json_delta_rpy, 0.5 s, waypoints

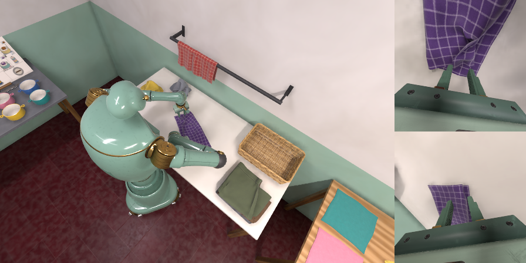R 298 -179 85, 38 -18 -91, -82 39 -41, 35. L 498 52 52, 5 -3 -100, -90 43 -6, 36. Base. Camera -155 -552 1288, 43 29 -86, 64 -77 6

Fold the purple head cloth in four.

{"right": {"position": {"x": 0.1, "y": 0.0, "z": 0.0}}, "left": {"position": {"x": 6.8, "y": -5.7, "z": -34.0}, "rotation": {"roll": 1.7, "pitch": 3.3, "yaw": 0.1}}, "base": {"forward": 0.0, "left": 0.1, "turn_left": 0.0}}
